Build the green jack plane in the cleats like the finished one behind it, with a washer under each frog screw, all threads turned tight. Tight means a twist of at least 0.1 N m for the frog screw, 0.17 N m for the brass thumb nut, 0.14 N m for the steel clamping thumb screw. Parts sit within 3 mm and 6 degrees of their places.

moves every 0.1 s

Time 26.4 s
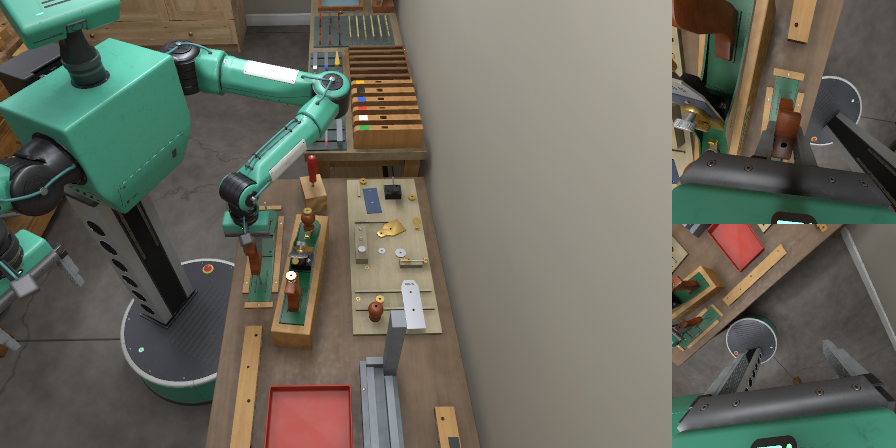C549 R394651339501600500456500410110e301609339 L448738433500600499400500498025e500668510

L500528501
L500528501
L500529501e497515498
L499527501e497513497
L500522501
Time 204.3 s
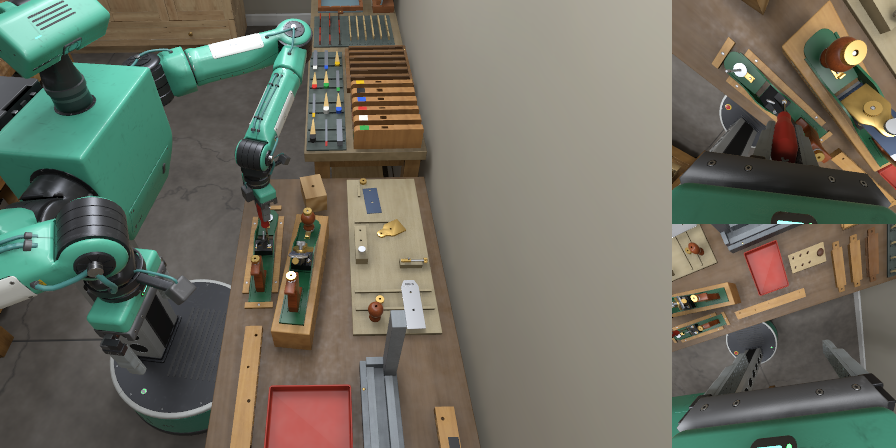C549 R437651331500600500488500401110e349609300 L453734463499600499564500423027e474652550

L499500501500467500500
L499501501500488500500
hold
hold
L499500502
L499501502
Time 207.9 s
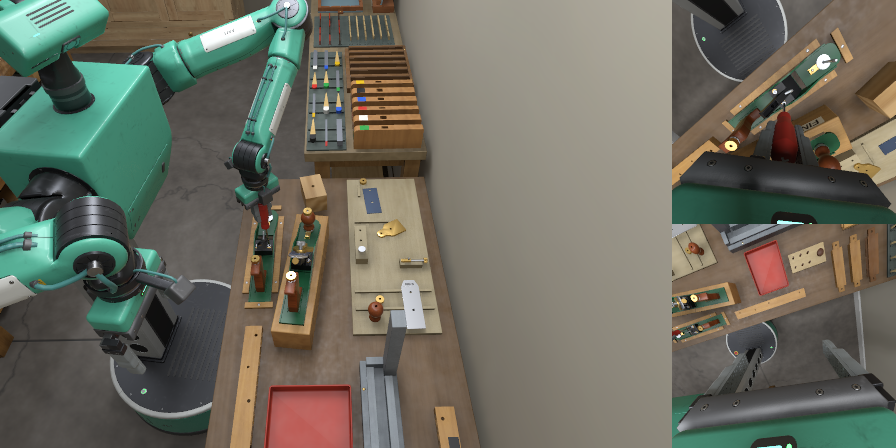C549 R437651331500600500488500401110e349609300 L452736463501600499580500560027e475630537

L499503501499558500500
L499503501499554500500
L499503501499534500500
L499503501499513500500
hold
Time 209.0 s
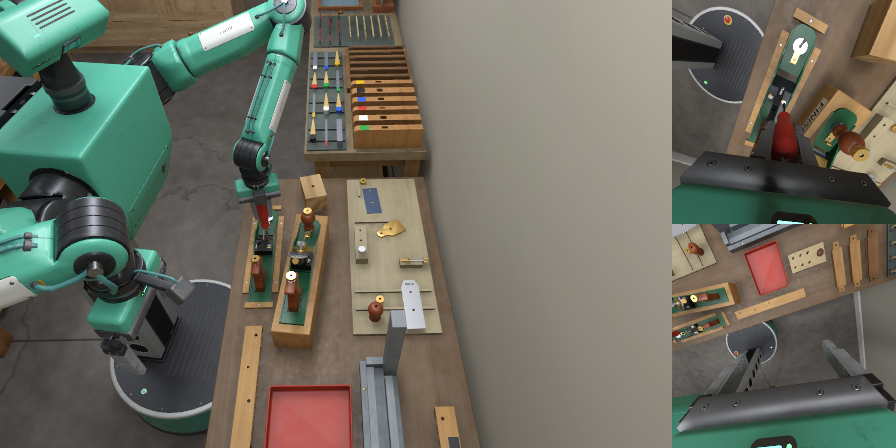C549 R437651331500600500488500401110e349609300 L452735463501600498593500536027e474627536

L499499501500443500500
L499500501500443500500
L499500501500443500500e502508503
L499499500500443500500
L499499500500443500500e502508502
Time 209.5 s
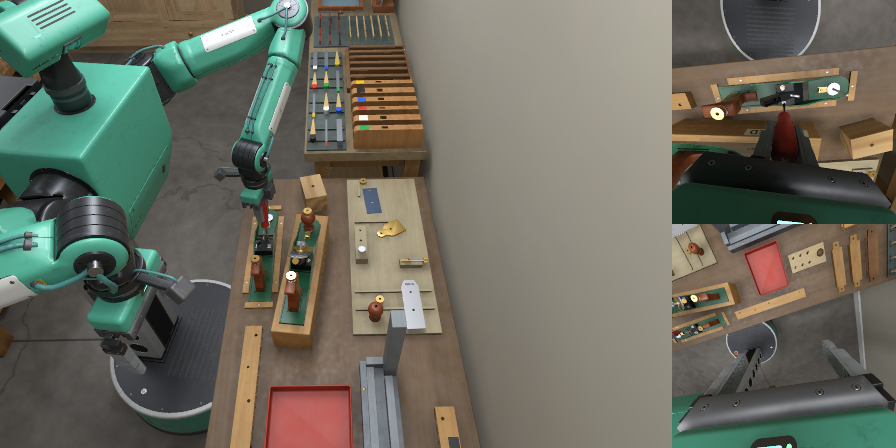C549 R437651331500600500488500401110e349609300 L452735462502600500514500599027e475631538

L499500501500443500500
L500499500500443500500e501508502
L500500501500443500500
L500499501500442500500e501508505
L500499501500443500500
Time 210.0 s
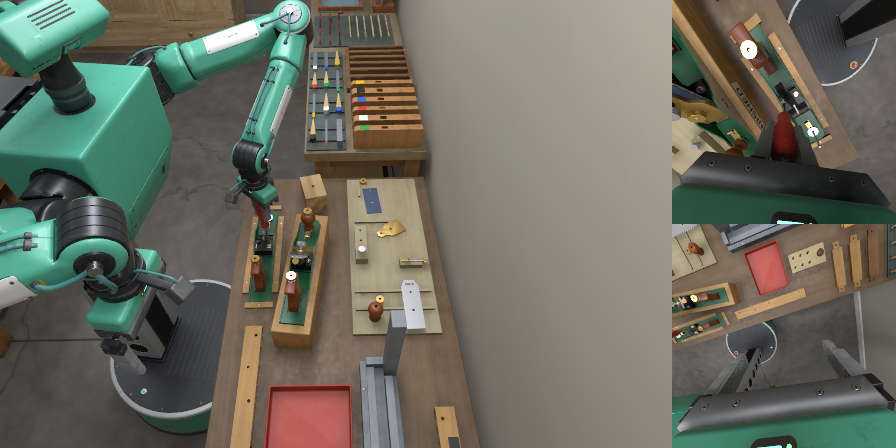C549 R437651331500600500488500401110e349609300 L452735462501600501420500560027e475636540

L499500501500443500500e501508505
L499500501499444500500
L500499501500444500500e500507506
L499499501500443501500
L499499501500443500500e499508504
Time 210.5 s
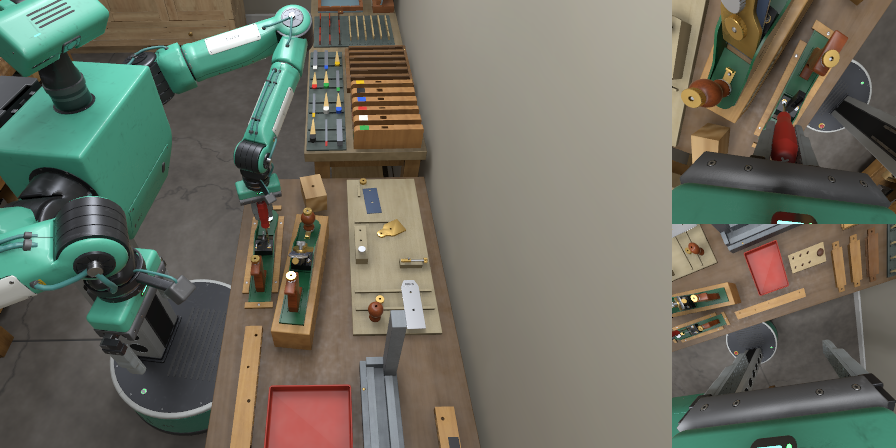C549 R437651331500600500488500401110e349609300 L453735462499600501409500458027e475641543

L499499502500443500500
L499499502500444500500e499507506
L499499501499444500500
L500500501499442500500e499508507
L499500502500442500500
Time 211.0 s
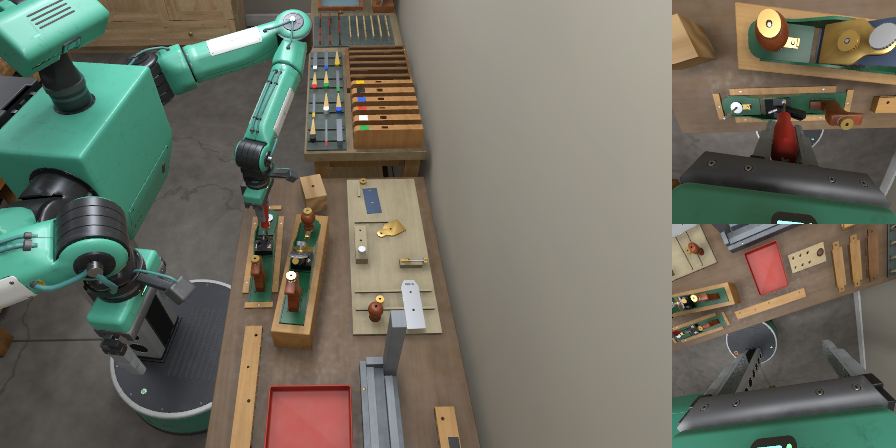C549 R437651331500600500488500401110e349609300 L453735463499600499492499400027e475645546

L499499502500443501500
L499499501500444500500e499508506
L499500501500446500500
L499500501500466500500
L499500501
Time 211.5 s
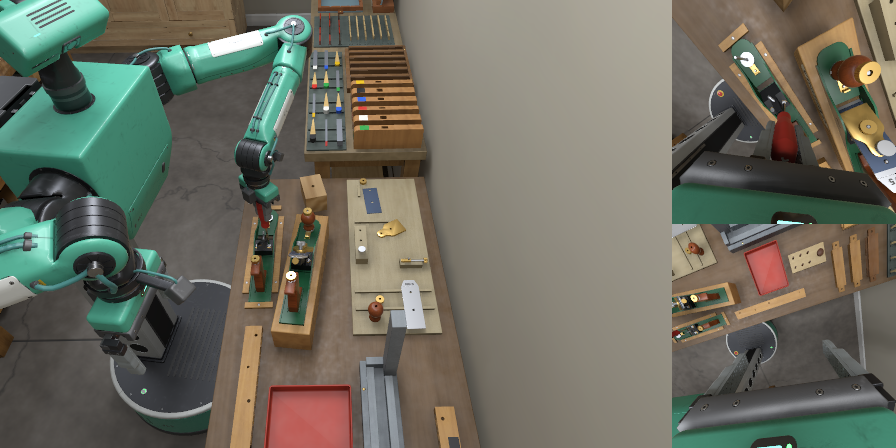C549 R437651331500600500488500401110e349609300 L453735463499600499575500434027e474649549

L499500501500498500500
hold
hold
L499500501
L499501502
L499503502
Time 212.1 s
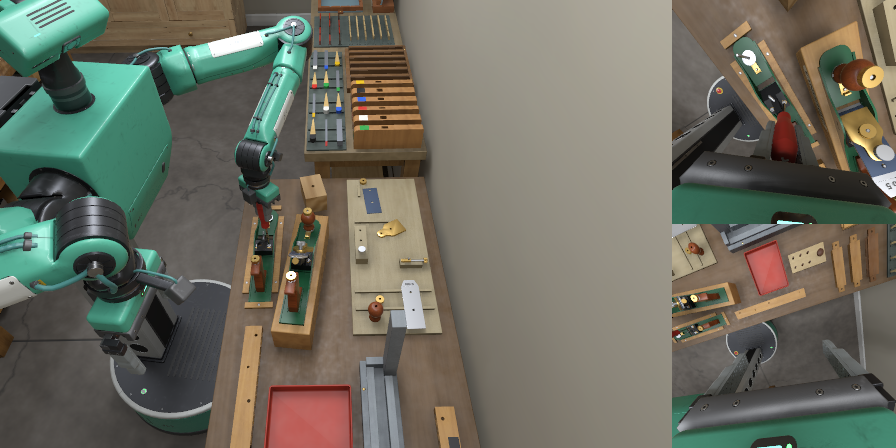C549 R437651331500600500488500401110e349609300 L453735463499600499576500436027e474650549

L499504501500504500500
L499502500500524500500e502494496
L499502500500545500500
L499502500500555500500
L499502501499558500500e501490494
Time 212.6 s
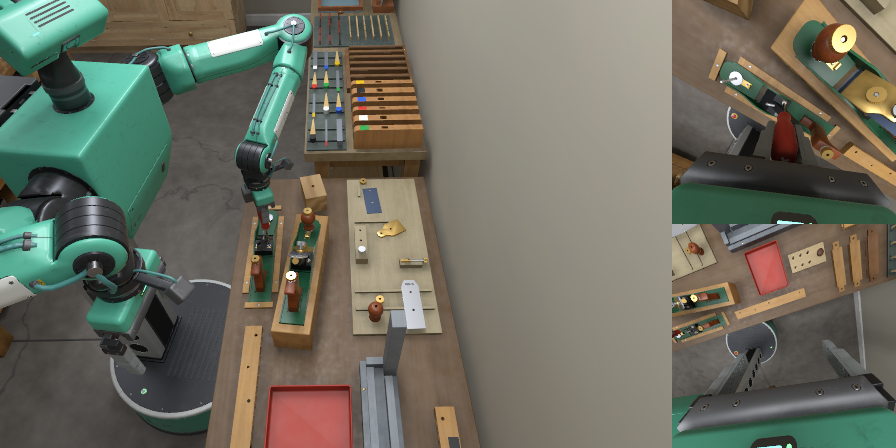C549 R436651331500600500488500401110e349608300 L453736463499600500531500405027e475648546

L499502501499558500500
L499502500500557500500
L499502500500558500500e502492493
L499502500500558500500
L499502501499558500500
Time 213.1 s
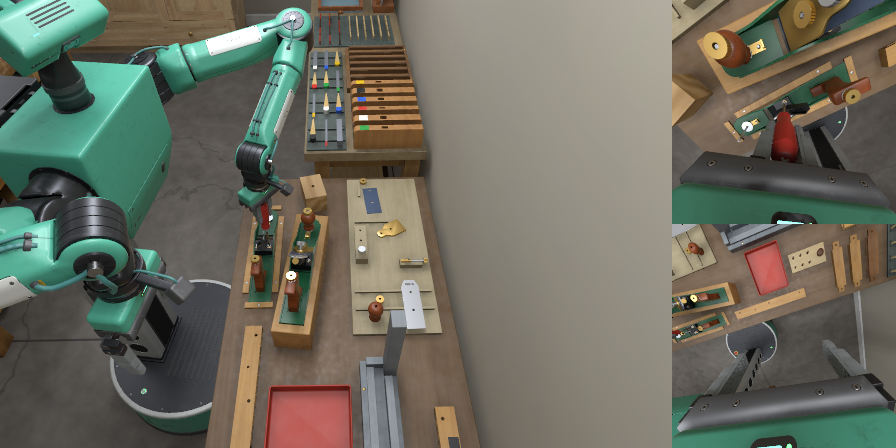C549 R437651331500600500488500401110e349609300 L453736462499600501431500428027e476642542

L499502501499557500500e500492492
L499502501499558500500
L498502500500557499500
L498501500500557499500e501492492
L499501501500558500500
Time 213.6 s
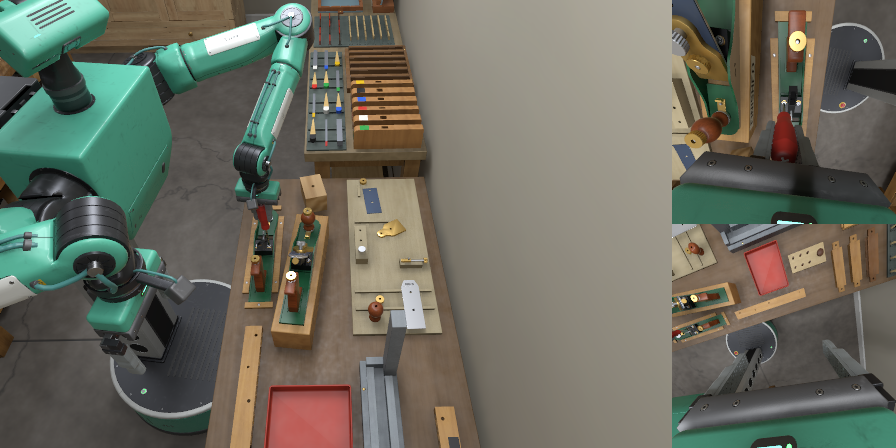C549 R437651331500600500488500401110e349609300 L452737462501600502403500526027e476637539

L499501501499558500500e499491494
L498501501499557499500
L498501501499557499500
L499501501499557500500e499491496
L499501501499558500500
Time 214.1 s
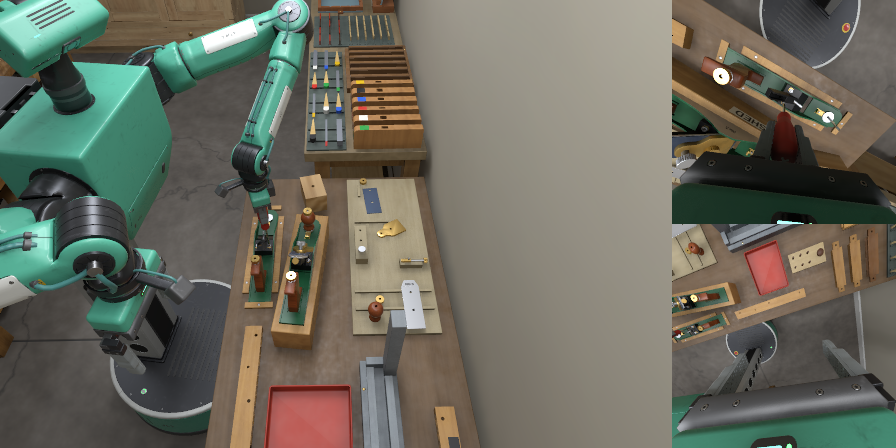C549 R437651331500600500488500401110e349609300 L452737462502600500477500597027e475632536

L499501501499557500500
L499501501499558500500
L499501501499558500500e499504503
L499501501499558500500
L499501501499558500500
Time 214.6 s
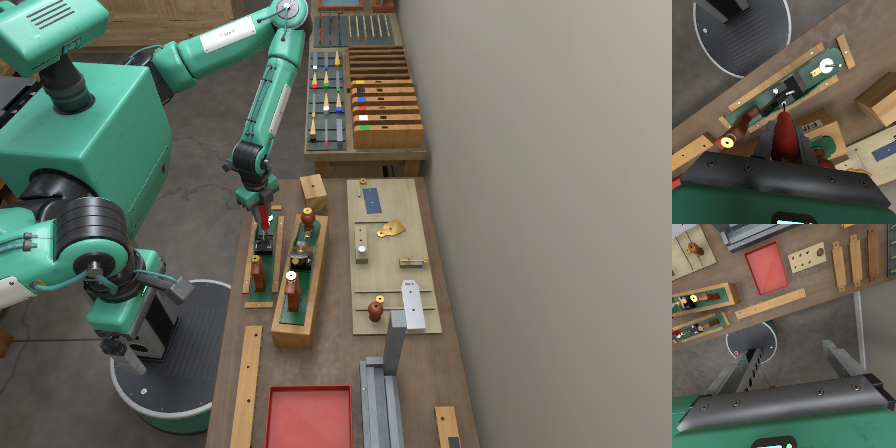C549 R437651331500600500488500401110e349609300 L452737463502600499575499567027e475629536

L499501501499557500500
L499501501499554500500
L499501501499534500500
hold
hold
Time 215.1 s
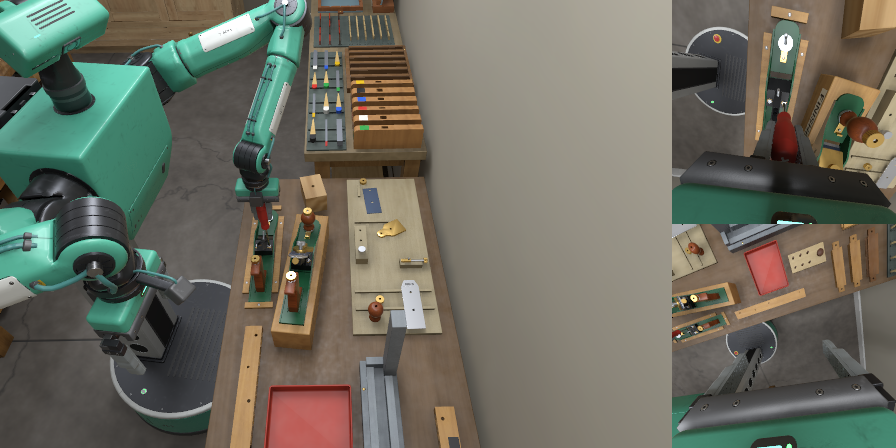C549 R437651331500600500488500401110e349609300 L452737463501600498600499500027e474627535

hold
L499499501
L499496500500496501500
L499495500500476501500
L499496500500455500500
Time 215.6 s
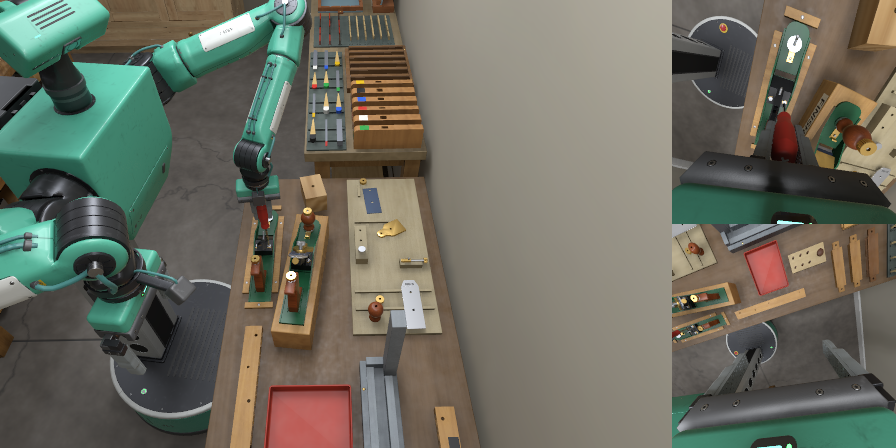C549 R437651331500600500488500401110e349609300 L452736463500600498597500524027e474627536

L498498501500445500500e501507503
L499498501500443500500
L499499501500442500500
L499500501500443500500e502509503
L499500500500444500500
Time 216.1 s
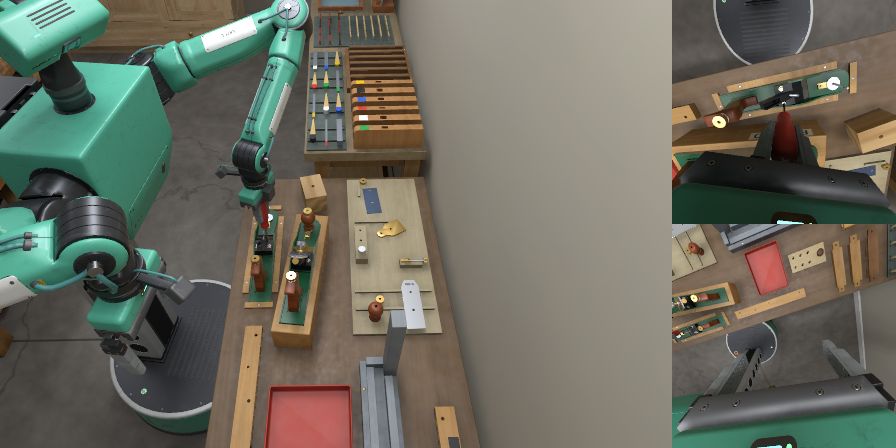C549 R437651331500600500488500401110e349609300 L452735463502600499526500596027e475631538

L500499500500442500500
L499499500500442500500e501508503
L499499501500443500500
L500499501500443500500
L500499501500442500500e501508503
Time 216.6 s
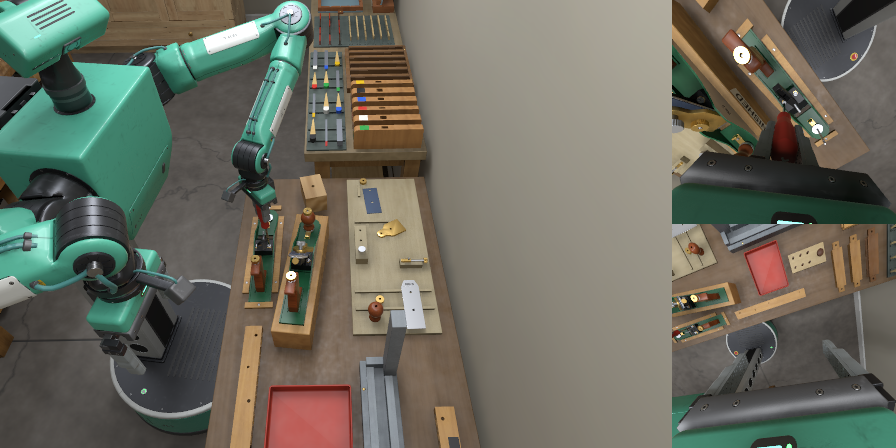C549 R437651331500600500488500401110e349609300 L452735462501600501427501569027e475637540

L499500501500443500500
L499500500500443500500
L500499501500444501500e499509504
L500499502500443501500
L500499502500443500500
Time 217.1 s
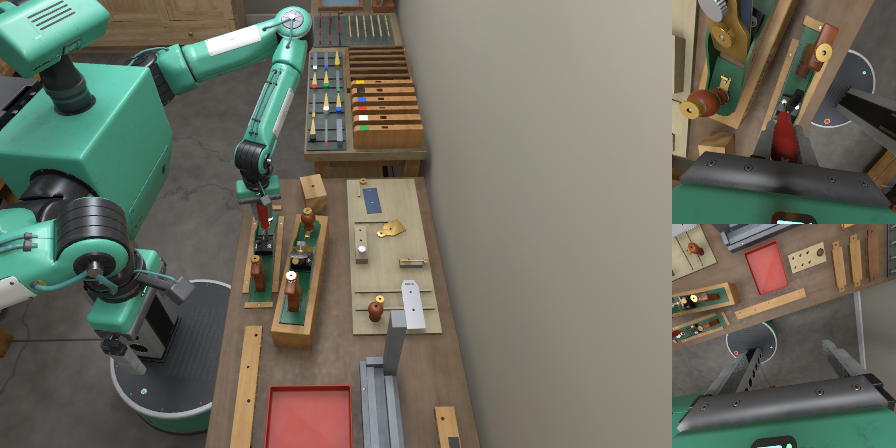C549 R437651331500600500488500401110e349609300 L453735462499600501405500469027e475641542

L499499501500442500500e500508506
L499500501500443500500
L500499501500443500500e499508506
L499500502499443500500
L499499502499443500500e498507508
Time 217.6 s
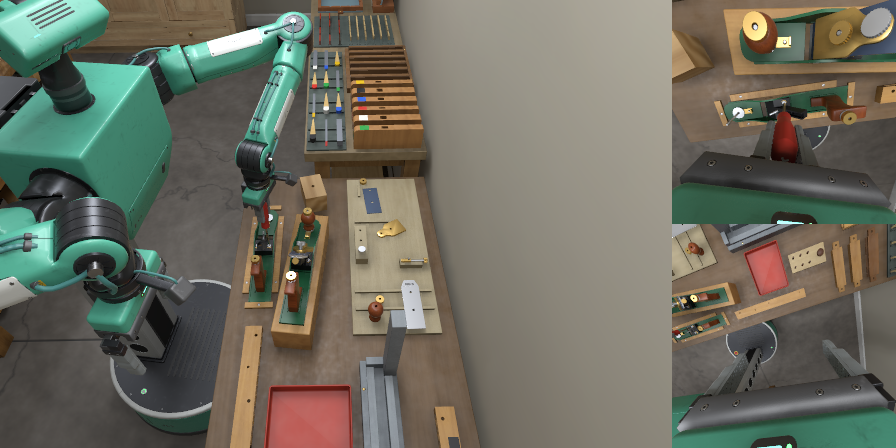C549 R437651331500600500488500401110e349609300 L453735463499600500481499402027e475646546

L498499502500443500500
L499499501500442500500
L499500501500442500500e499509505
L499499501500446500500
L498500501500467500500
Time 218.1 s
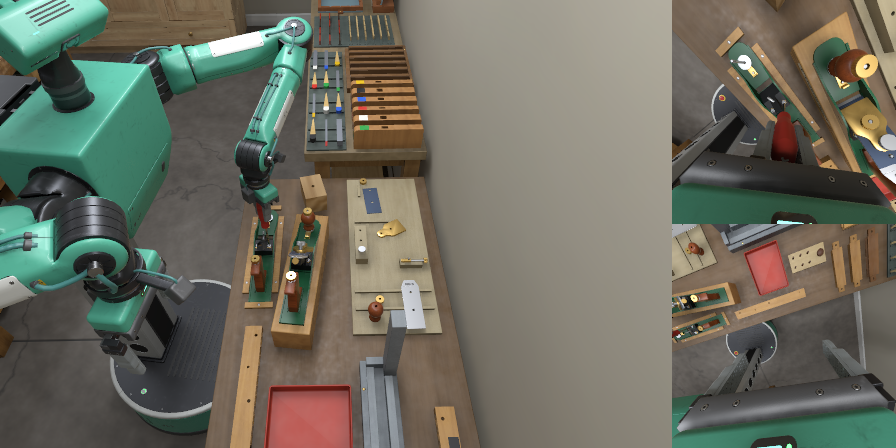C549 R437651331500600500488500401110e349608299 L452735463500600499573500432027e474650548

L499501501499488500500
hold
L499499501500500500500
hold
hold
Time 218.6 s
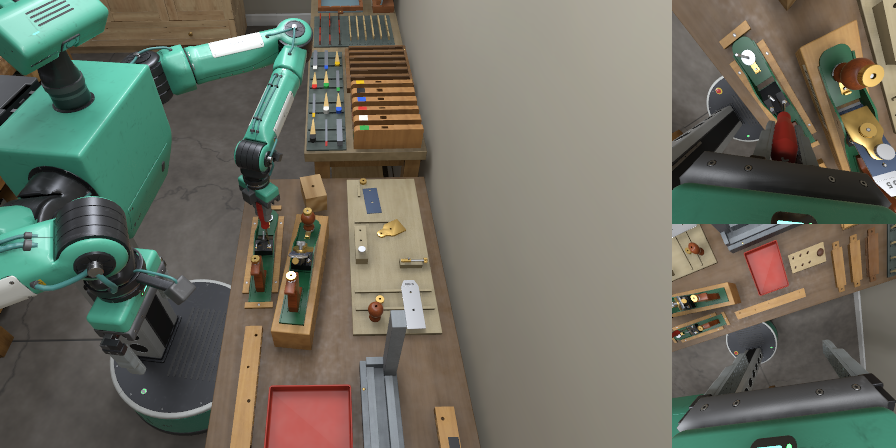C549 R437651331500600500488500401110e349608299 L452736463500600498576499435027e474652549

L499500502
L499501503
L499503502
L499504501500502500500
L499503500500515500500
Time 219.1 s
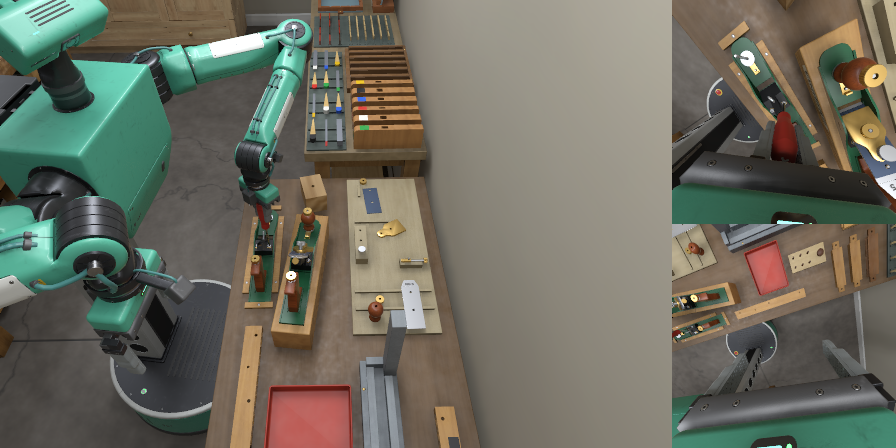C549 R437651331500600500488500401110e349608300 L452737463500600498573499432027e474652549

L499502500500528500500
L499502500500534500500e502493496
L500502500500536500500
L499502501499536500500
L499502501499535500500
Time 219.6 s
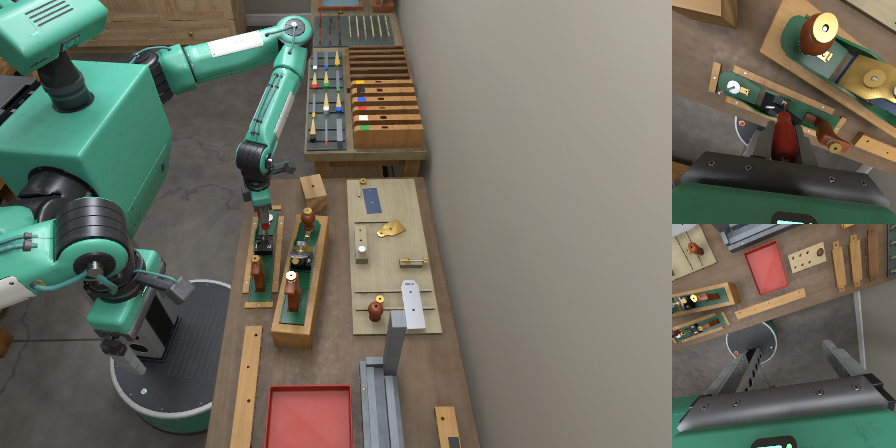C549 R437651331500600500488500401110e349608300 L453737463499600499519500402027e475649547

L499502501499535500500e501493496
L499502500500536500500
L499502500500536500500
L499502500500536500500
L499502501499536500500
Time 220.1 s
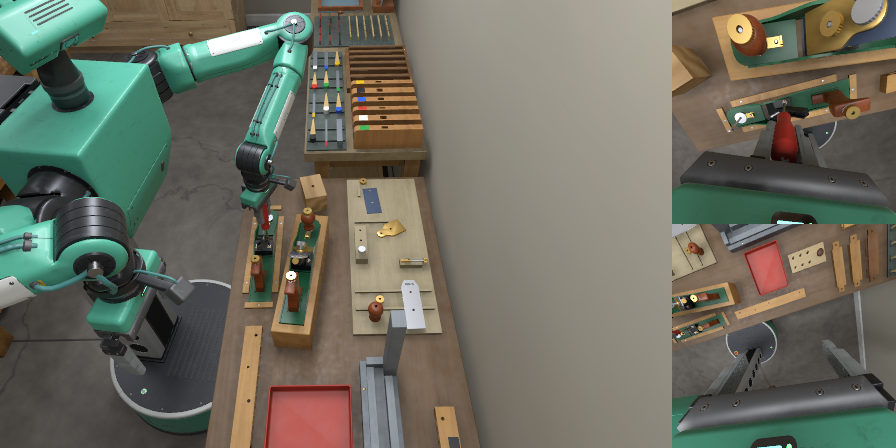C549 R437651331500600500488500401110e349608299 L453737462499600501454500411027e476645544

L499502501499535500500e500494495
L499502501499535500500
L499502501500536500500
L499502500500536500500
L499502501500536500500e501494493
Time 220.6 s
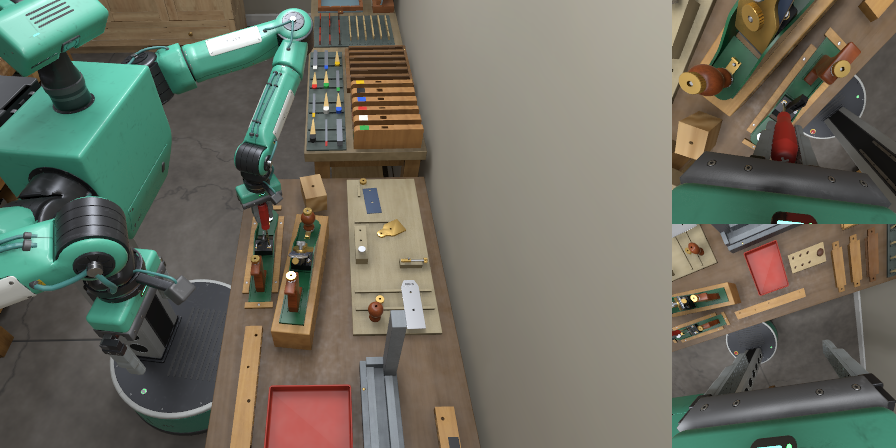C549 R437651331500600500488500401110e349608300 L453737462500600501409500458027e476642542

L499502501499536500500
L499502501499536500500
L499502501500535500500
L499502501500535500500e501495493
L499502501499536500500
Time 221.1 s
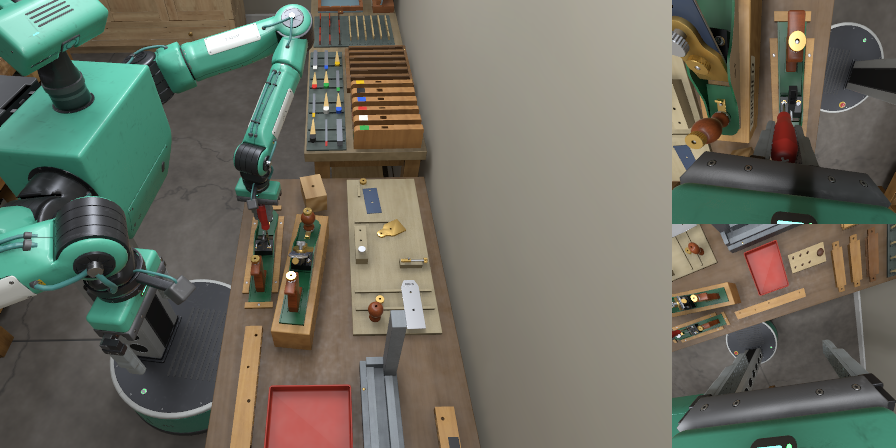C549 R437651331500600500488500401110e349608300 L453737462500600501403500523027e476639540

L499502501499536499500
L498501501500535499500e501493494
L499501501500536500500
L499501501500536500500
L499501501499534500500
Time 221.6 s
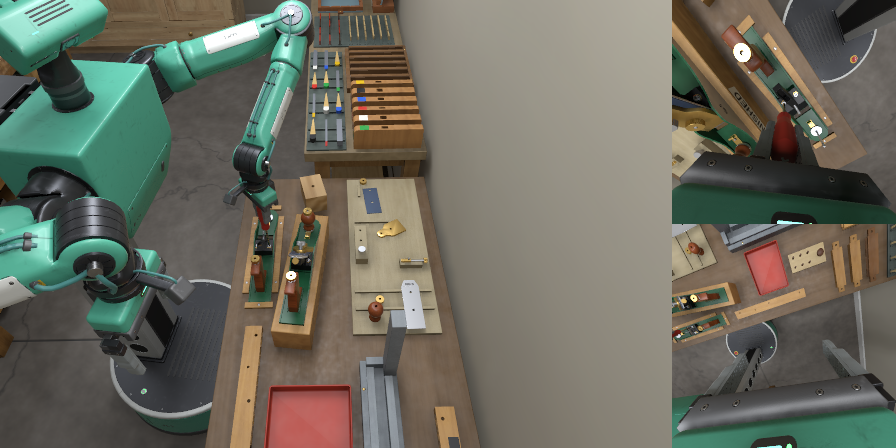C549 R437651331500600500488500401110e349608299 L452737462501600501437500578027e476635538

L500499501500491500500
hold
hold
hold
hold
L499501501500508499500e501496498
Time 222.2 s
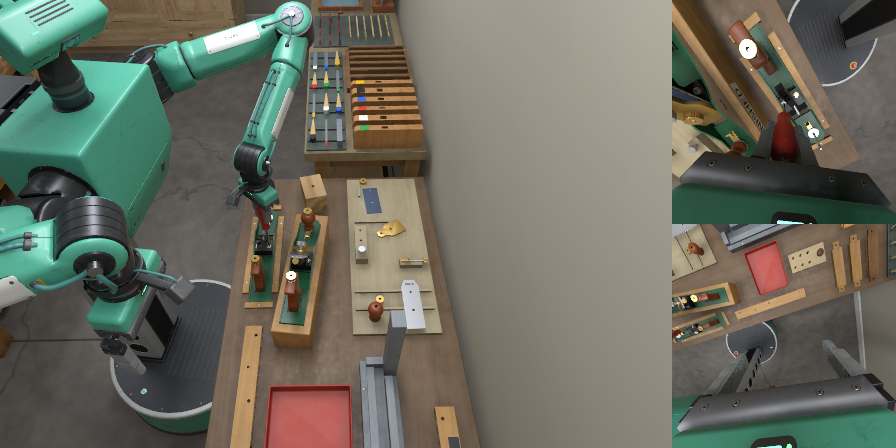C549 R437651331500600500488500401110e349608299 L452737462501600501427500568027e476636539

L499501501500516499500
L499501501500519500500
L499501501500517500500
L499501501500511500500
hold
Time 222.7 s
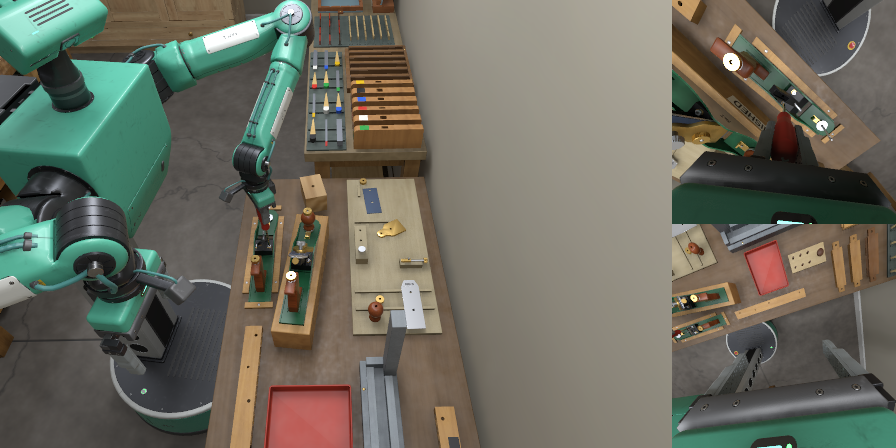C549 R437651331500600500488500401110e349608299 L452737462501600501447499585027e476635537

hold
L499489501
L498475501500500499500
L498465501500492499500e491475506
L496469501499481500500e491479508
